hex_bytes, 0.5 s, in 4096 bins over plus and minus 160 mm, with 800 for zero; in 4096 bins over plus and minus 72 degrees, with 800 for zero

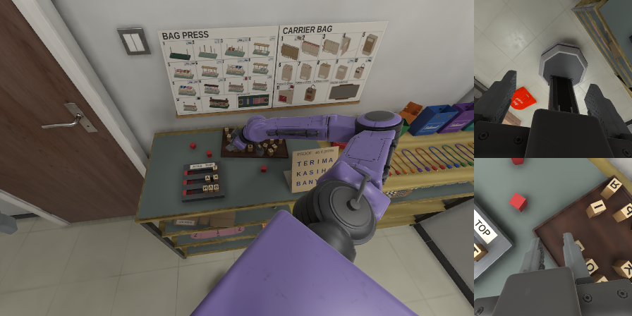R -26 598 560, -49 80 36, 45 -12 88, 29. L -394 280 57, 0 100 0, 69 0 72, 94. Head -46 51. Camera 686, 0 78 63, 100 0 0

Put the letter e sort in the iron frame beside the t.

782D0A95870E8D294BB17800800800800800800000800800
